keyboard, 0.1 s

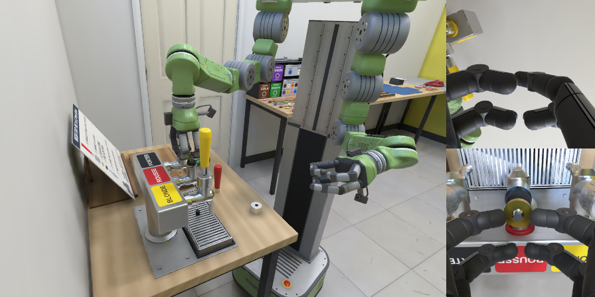R -93 346 634, 0 100 0, 46 0 -89, 20, tips 18 -20 132, 18 16 131, -18 11 130, -18 -11 130. L 218 312 459, -91 16 -39, 32 -35 -88, 0, tips 0 0 146, 18 -11 108, -18 -11 108, -18 11 108. Base. Camera 605, 2 45 89, 100 -4 0

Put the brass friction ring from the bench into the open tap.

R> f5 x15
